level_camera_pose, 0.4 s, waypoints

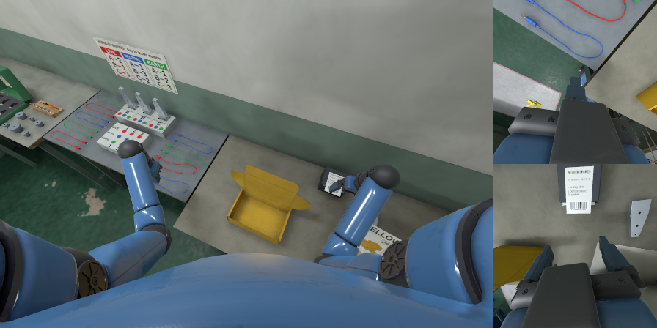R 395 720 301, -4 98 19, 96 8 -26, 90. L -398 764 380, -1 100 0, 100 1 -4, 0. Base. Camera 943, 0 86 52, 100 0 0
R599680325496598519596508474090 L400691345499600500600501496000 B500500500

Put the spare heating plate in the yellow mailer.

R630701321496600505595505470090
